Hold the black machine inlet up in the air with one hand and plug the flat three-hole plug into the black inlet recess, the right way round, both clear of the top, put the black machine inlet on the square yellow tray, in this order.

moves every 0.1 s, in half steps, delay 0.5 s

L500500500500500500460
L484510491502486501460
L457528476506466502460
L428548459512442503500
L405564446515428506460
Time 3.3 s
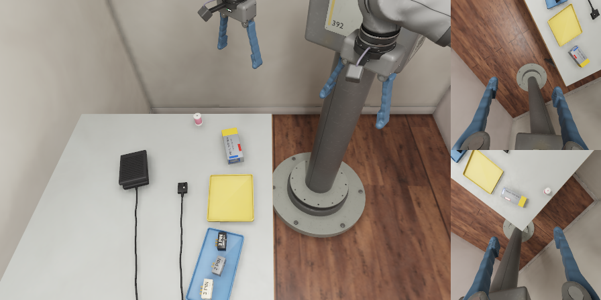C553 R496642435500600500430500571124e454591506 L557634370500600500430500571124e628589330

L392570439515422506470
L387576435515420506500
L383578434513420506500e442578500
L385580435512422508500
L385580435512422508500
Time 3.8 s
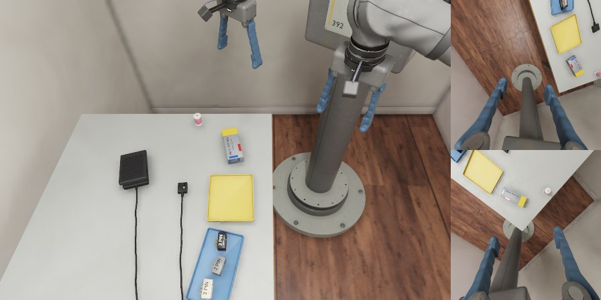C553 R496642435500600500430500571124e454591506 L550638366499600504418497557084e626592330

L385582435512424508500
L385582435512424508500
L385586435512424508500
L387586435512422508500
L387588435512420508500e430574534
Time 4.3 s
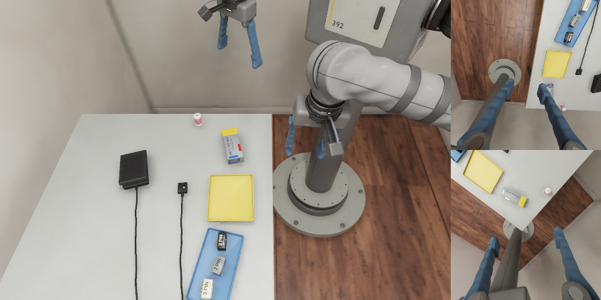C553 R496642435500600500430500571124e454591506 L529652354492599512401491507055e615605329

L389592438512416508500
L390594440512414508500
L396600442514408508500
L401604445516404509500
L413602453516402509500
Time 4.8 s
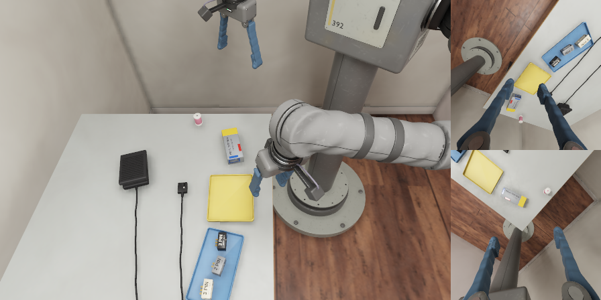C553 R496642435500600500430500571124e454591506 L509667342483597514408490461055e602618333

L428594461514406508500
L447582473510424507500
L463566483507448506500
L477546492
L487526496
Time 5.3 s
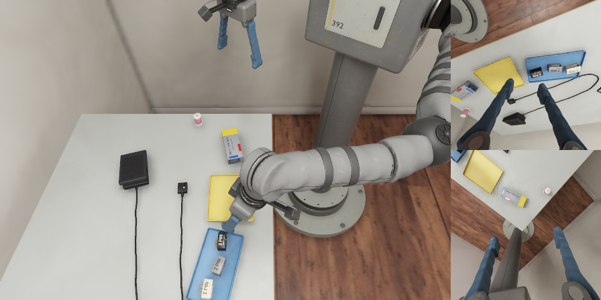C553 R496642435500600500430500571124e454591506 L486687330471595511451495413055e587631342

hold
hold
hold
hold
L496520499500498500495
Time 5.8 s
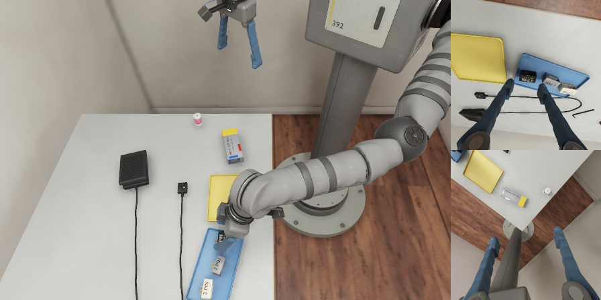C553 R496642435500600500430500571124e454591506 L477701325465594504490501400055e579639351

L492538498
L492548498500498500500
L494542498
L498532499
L500524500
hold
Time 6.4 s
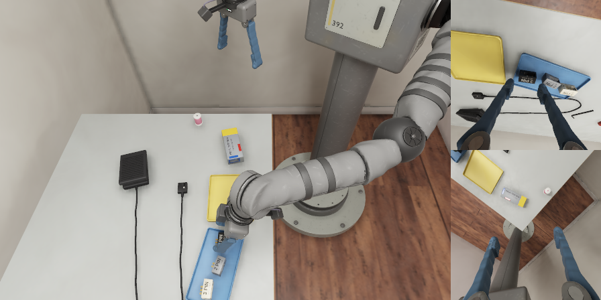C553 R496642435500600500430500571124e454591506 L477702325464593503491500400055e579640351

hold
hold
L500502500500500500460
L500502500500500500460
L500502500500500500460
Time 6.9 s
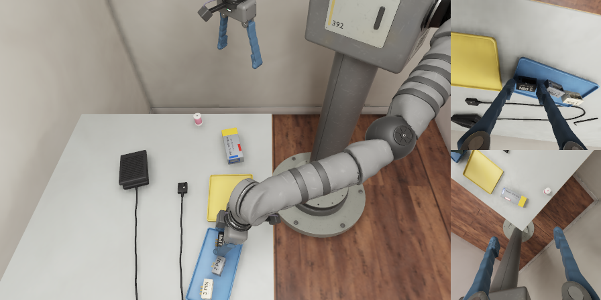C553 R496642435500600500430500571124e454591506 L476710325464593503492500400050e576642354

hold
L500500500498500499460
L500502500500500500490
L501502498500500500490
L501502498500500500490
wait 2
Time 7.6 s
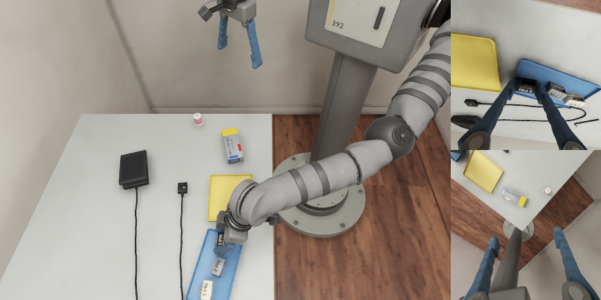C553 R496642435500600500430500571124e454591506 L476711325464593503492500400044e576643355

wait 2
L500472500500496500500e504496495
L502446501501490496500
L507438504510466488500
L517450507516438480500e482456497
L526470509520416474500e476454504
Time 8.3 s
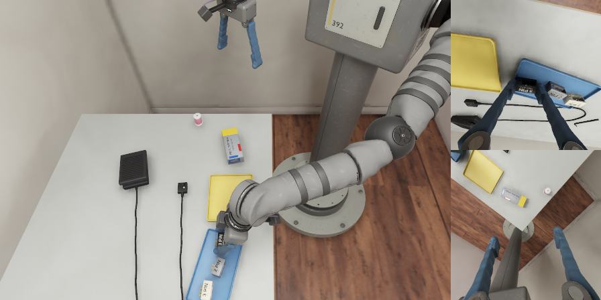C553 R496642435500600500430500571124e454591506 L476711325464593503492500400044e576643355

L532480511516404471500e476454504
L539486511514400471500
L540490511510396472500
L541494509505396474500e478470511
L540496511501394475500e480468511
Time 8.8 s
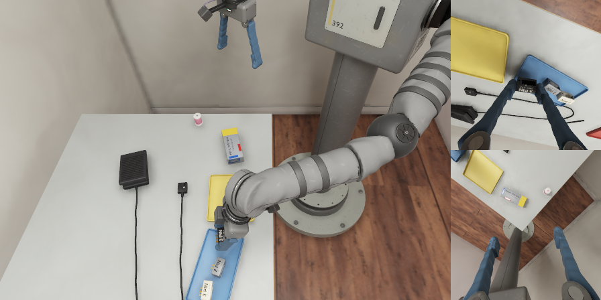C553 R496642435500600500430500571124e454591506 L477703325470595501512505401044e576639353

L544500512498394479500e485474508
L548502513493394479500e488478505
L550504514490394483500e493484502
L550508514486394484500e493488504
L548510513483394487500e492488506
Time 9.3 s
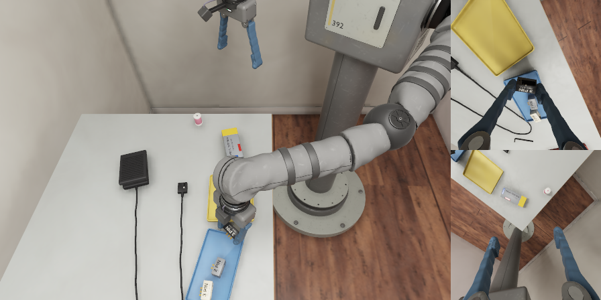C553 R496642435500600500430500571124e454591506 L485701327489599495573505432044e572633354

L546514513478396488500e489492509
L542518512475396491500e484492514
L538520513471398492500
L530522511471402494500
R497502497500504500460 L526524509470408496500e472506532
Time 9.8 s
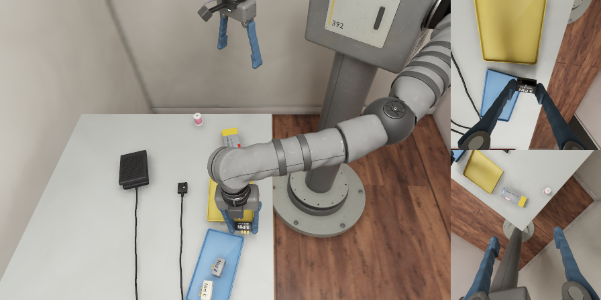C553 R496642435500600500430500571124e454591506 L493701330506599489599493489044e570628355

R482516476500522500460 L522530504474426497500
R464532450500544500460 L515532504480446498500
R444550424500566500500 L508532502487468501500
R434562409500578500460 L504528501
R425568402499582502460 L502520501
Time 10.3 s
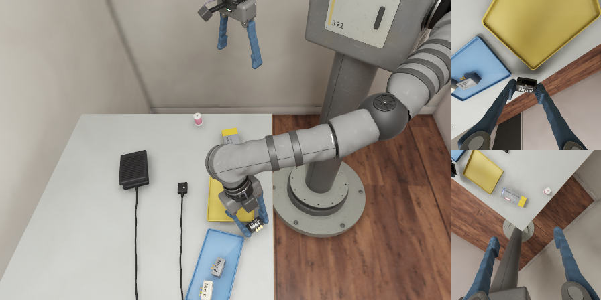C553 R496642435500600500430500571124e454591506 L501705332523596483578492562044e568628357

R423572397499582502471 L500512500498498499514
R423574397498580501500
R423576397498580501500 L500504500501500502500
R423578397498578501500 L500504500512500518500
R423578397499578502500 L499504502525500536500
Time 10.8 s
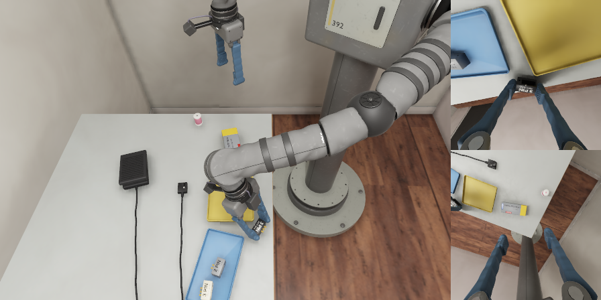C553 R488649424501600501458500591084e453595500 L504711333530593480556500583044e564631362

R425580398499578502500 L499504502538500556500
R424582400499580504500 L499502502547500569500
R425584402497582503500 L498498501553500577500
R427586403497582503500 L498496499554500582500
R429590405497586503500 L496494499554500583500
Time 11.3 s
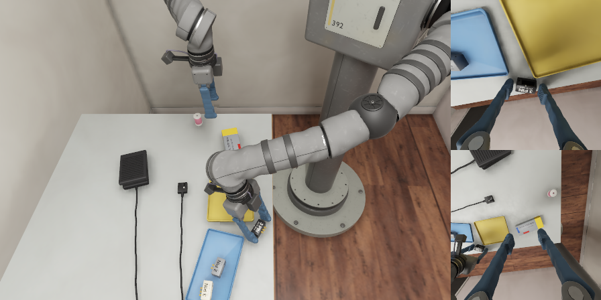C553 R473663404501600501511499599055e453603486 L504712333526595482555500583058e565632362

R431594406499590504500 L499494498554498582500
R435600411499596502500e549572406 L499494496549498576500
R442602419499600502500 L499496496545498571500
R453600437498598501500 L499498496536498558500
R465590453497588503500 L501500496528498547500
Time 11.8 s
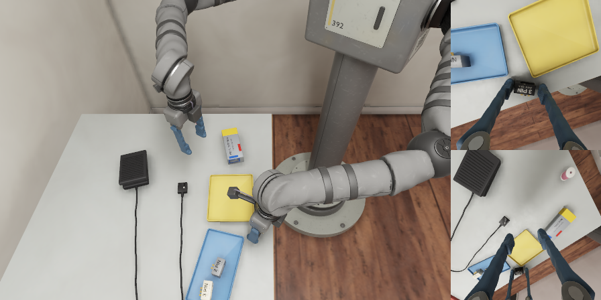C553 R460678387501600501556499583055e456612469 L503713334487599510556499583058e594641342

R477574471497564503500 L501500496519498530500
R486558482499540504500 L501500498512498518500
R493538490
R497522495499508502500
hold
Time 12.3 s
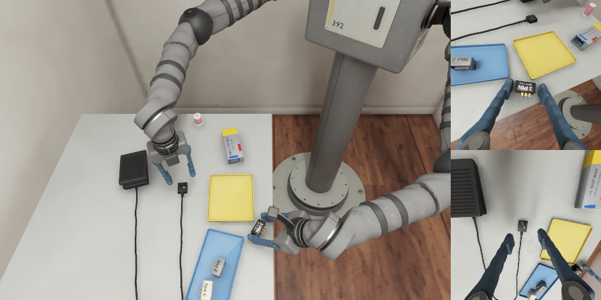C553 R447698369502600501596498527055e466625450 L503712334442571540556500583058e616659342

hold
hold
hold
R501518498500500500491 L499500498500496500500
R502536499 L499498498500492500500
